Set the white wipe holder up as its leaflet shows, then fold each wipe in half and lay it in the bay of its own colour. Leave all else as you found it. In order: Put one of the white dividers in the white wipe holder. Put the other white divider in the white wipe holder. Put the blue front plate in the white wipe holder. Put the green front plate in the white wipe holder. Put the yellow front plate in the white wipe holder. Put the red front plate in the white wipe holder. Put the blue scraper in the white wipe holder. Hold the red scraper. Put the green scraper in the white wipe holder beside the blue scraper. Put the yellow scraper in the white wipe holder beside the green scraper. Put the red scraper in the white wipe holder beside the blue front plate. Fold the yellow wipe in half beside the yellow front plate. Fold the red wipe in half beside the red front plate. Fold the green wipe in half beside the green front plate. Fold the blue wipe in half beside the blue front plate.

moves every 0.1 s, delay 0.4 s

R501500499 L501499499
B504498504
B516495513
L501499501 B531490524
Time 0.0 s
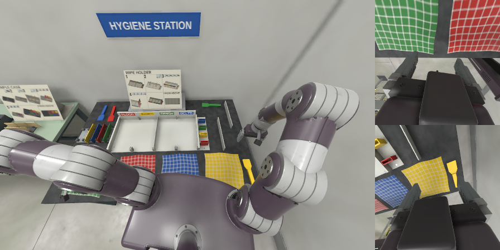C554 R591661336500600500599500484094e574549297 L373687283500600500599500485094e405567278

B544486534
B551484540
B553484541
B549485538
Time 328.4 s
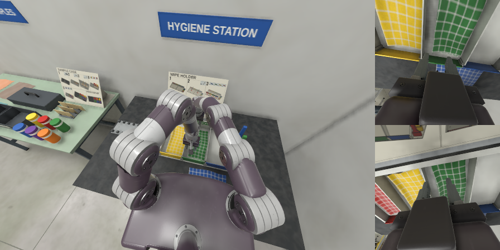C555 R520689387500600500597500477050e534597329 L509689338500600501597500477050e494569314

hold
hold
B497499500
B490497500
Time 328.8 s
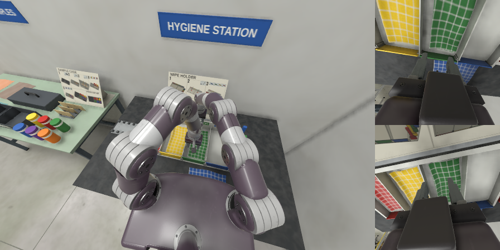C554 R523684386500600501597501477050e536590328 L512684338500600501597500477050e493564311

B479494500
B467490500
B457487500
B449484500
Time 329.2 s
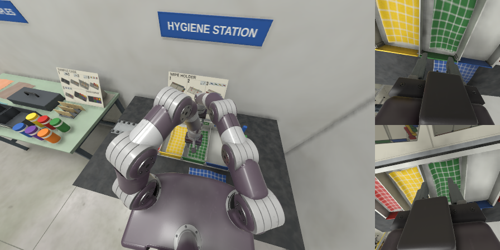C555 R523684386500600500597500477050e536590328 L512684337501600500597499477050e493564310

B442483500
B438481500
B435481500
B435480500
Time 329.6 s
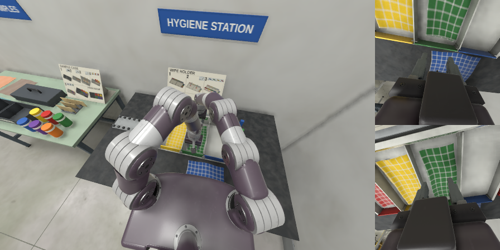C555 R523684385500600500597500477050e536589330 L512684337501600500597499477050e493564312

R500499498 B437481500
B442482500
B448485499
B456487499
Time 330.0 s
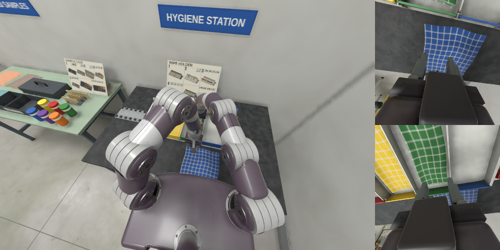C555 R523684386500600500597500477050e536590331 L512684337500600500597500477050e493564314

B466490500
B477493500
B488496500
hold
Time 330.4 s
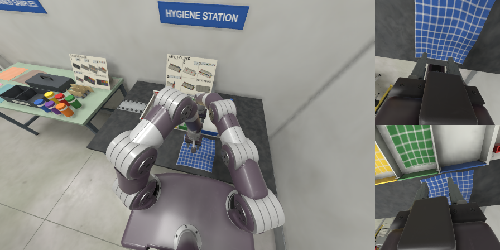C554 R523683387500600501597500477050e536590330 L511684338500600500597500477050e493564312

hold
hold
hold
hold
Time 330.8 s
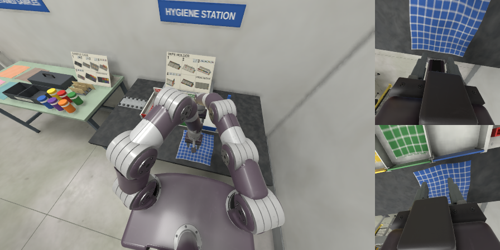C554 R523683387500600501597500477050e536590330 L512683339500600501597500477050e493564313

hold
hold
hold
hold
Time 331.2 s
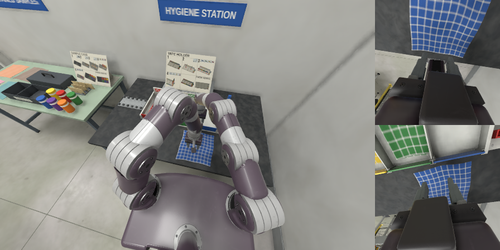C555 R523684386500600500597500477050e536590328 L512684337501600500597499477050e493564310

hold
R501506496 L501506496
R502515494 L502515494
R504525492 L502525492
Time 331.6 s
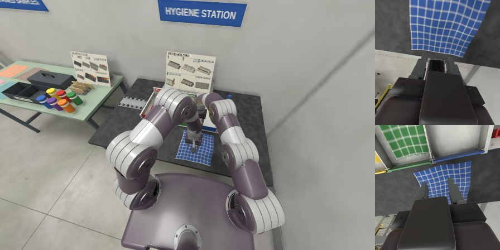C555 R523684386500600500597500477050e536590328 L512684338501600500597500477050e493564311

R504531491 L503532491
R505535489 L504535490500500500500
R504534490 L503535490
R503531492500500500500 L502531492
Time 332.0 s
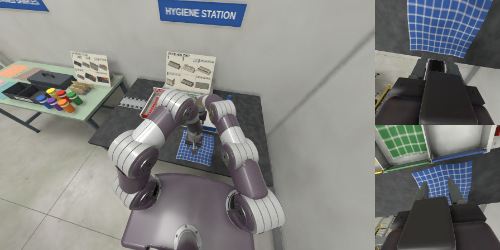C554 R523688385500600500597500477050e536591329 L512688337500600500597500477050e495566312

R501527495 L501527495
R500523498 L500523498
R500519499 L500520499
R500515499 L500515499
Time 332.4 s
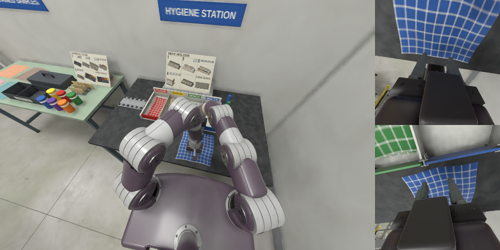C555 R525703381500600500597500477050e536598330 L513703333500600500597500477050e500577315

R500510499 L500510499
R500506499 L500506500
R500504499 L500504499
hold
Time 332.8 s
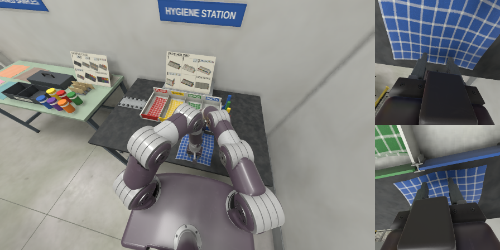C555 R525713380500600500597500477050e536607330 L513713332500600500597500477050e503587317

hold
hold
hold
L499500499
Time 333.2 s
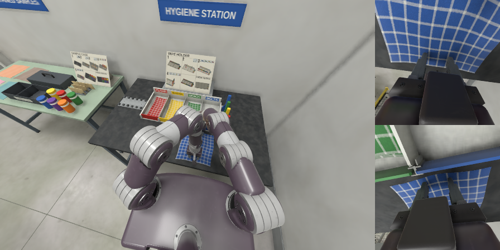C554 R525716380500600500597500477050e536611331 L514716332500600500597500477050e504590318

R500501499 L500501499
R500502499 L500502499
R500502499
R500502499 L500501500
R500502499 L500502500
R500503499 L500502499
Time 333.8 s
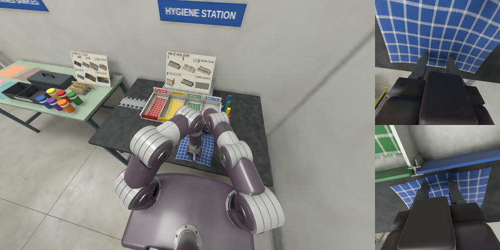C554 R525716380500600500597500477050e536611331 L514716332500600500597500477050e504590318

L500502499
R500502499 L500502500
L499502500
R500502499500500500495 L500502500500500500495
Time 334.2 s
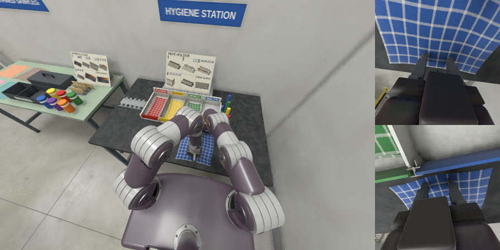C554 R525717381500600500597500477050e536612331 L514717333500600500597500477050e504592319

hold
hold
hold
R500503499500500500496 L499501500501500500496
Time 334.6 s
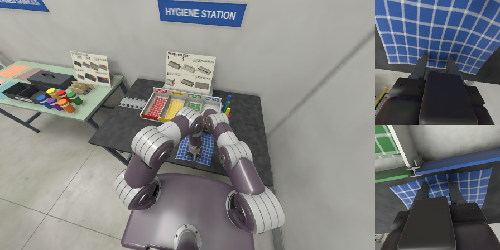C554 R525717381500600500597500477050e536612331 L514717333500600500597500477050e504592319

hold
R500502499
hold
R500502499499500500495 L499502499500500500495
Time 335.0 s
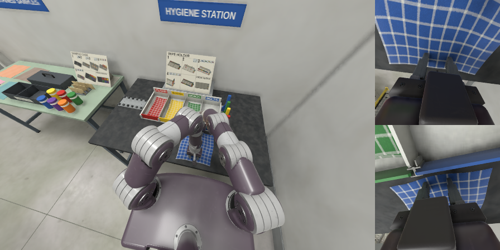C554 R525717381500600500597500477046e536612331 L514717333500600500597500477046e504592319

hold
hold
L499501499
R500502498500500500495 L499501499500500501495
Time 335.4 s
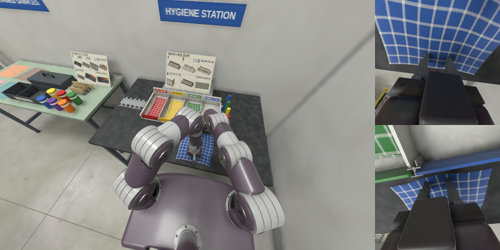C554 R525717381500600501597500477042e536612331 L514717333500600500597500477042e504592319

hold
L500502499
hold
R500502498500500500496 L499502499500500500496
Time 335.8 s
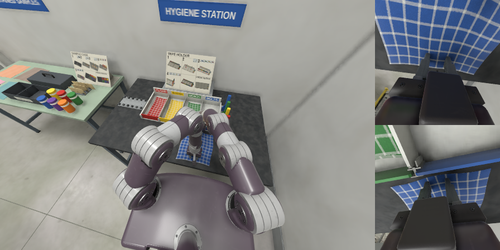C554 R525717381500600500597500477038e536613331 L514717333500600500597500477038e504592319

L499501499
R501503498
L499502499
R500502498499500500495 L499502499500500500495
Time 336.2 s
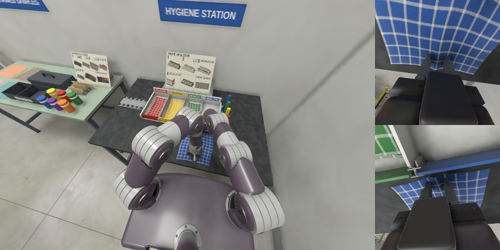C554 R525717381500600500597500477033e536612331 L514717333500600500597500477033e504592319

hold
R500503498
hold
R500502498500500499495 L499502499500500500496
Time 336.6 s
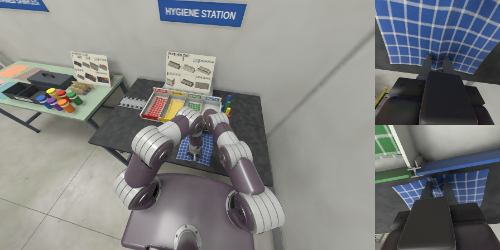C554 R525717381499600501597501477030e536612331 L514717333500600500597500477029e504592319

hold
R500503498
L499501499
R501502498499500500496 L499501499500500501495
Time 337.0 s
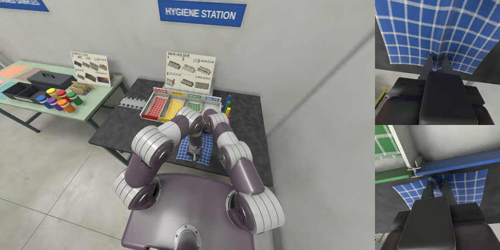C554 R525717381499600500597501477025e536613331 L514717333500600500597500477025e504592319

L499502499
R501503498
R501503498500500500500
R501503498500500500495 L499502499500500500495
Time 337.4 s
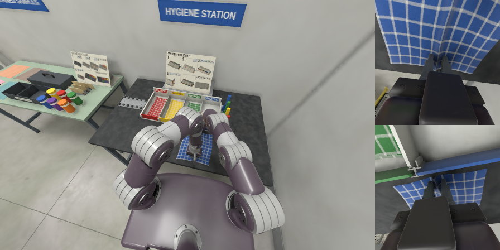C554 R525717381500600501597500477021e536612331 L514717333500600500597500477021e504592319

R501502498
hold
hold
R500503498500500500497 L499502499501500500496
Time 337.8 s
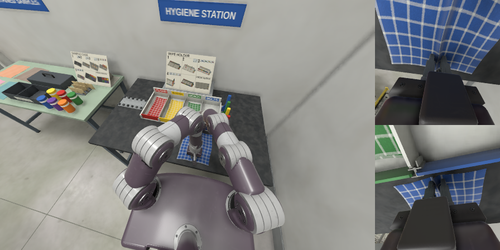C554 R525717381500600500597500477017e536613331 L514717333500600500597500477017e504592319

R500503498500500500497
R500503498499500500497
R500502498
L499501499500500500497
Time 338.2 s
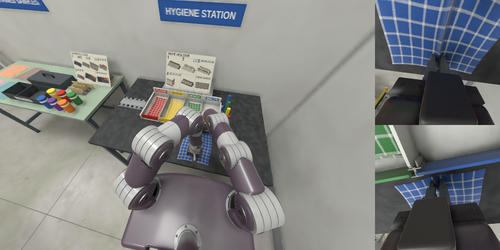C554 R525717381500600500597500477013e536612331 L514717333500600500597500477013e504592319

L499502499
R501503498 L499502499500500501504
hold
R500502498500500500495 L499502499500500500495
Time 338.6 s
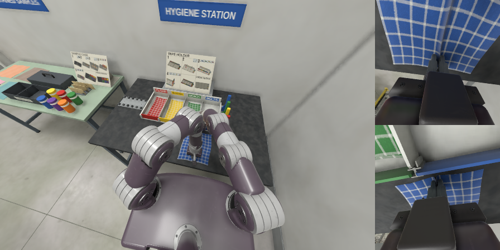C554 R525717381500600500597500477005e536613331 L514717333500600500597500477008e504592319

hold
R500503498
hold
hold
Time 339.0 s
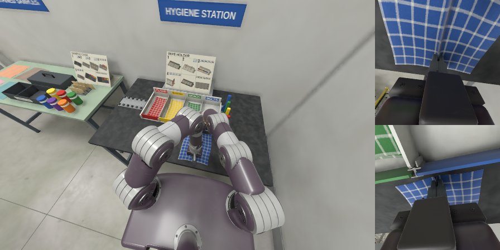C554 R525717381500600500597500477005e536613331 L514717333500600500597500477003e504592319

R501502498
hold
hold
R501503498
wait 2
R501501498 L499500499
R501499498 L499498499
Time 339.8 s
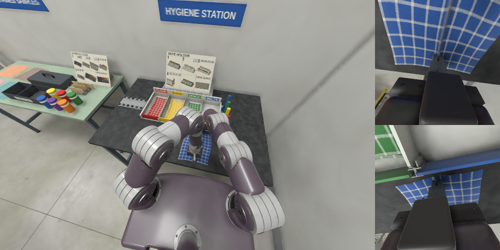C554 R525717381499600501597501477002e536612331 L514717333500600500597500477002e504592319

R501496498499500499500 L499495499
R500492497 L500491499
R500489498 L500489499
R500487498 L500488498
R502486498 L501486499
R502483499 L502484499
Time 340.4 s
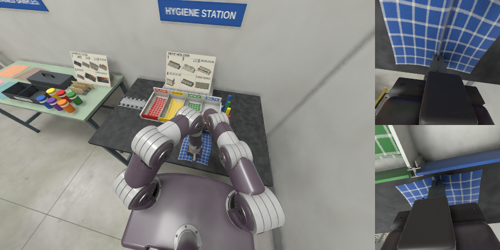C555 R525716380500600500597500477002e536612330 L514717332500600500597500477002e504591318

R503482499 L503482499
R503480498 L504481498
R505478498 L505479498
R506476498 L506477498
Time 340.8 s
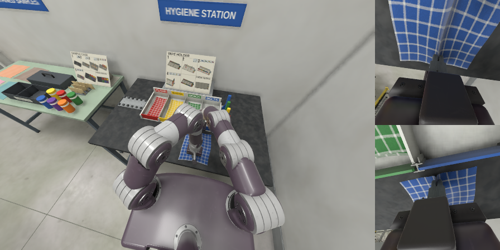C554 R526711380500600500597500477002e536607330 L514712332500600500597500477002e503586317

R507475498 L507475498
R508473498 L508474498
R509473498 L508474498
R510473498 L510473498
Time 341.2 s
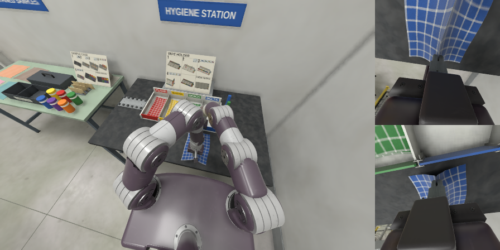C555 R527703380500600500597500477002e537599330 L515704332500600500597500477002e502579315

R510474498 L511474497
R511474498 L511475497
R511475498 L511475498
R511475498 L511476498
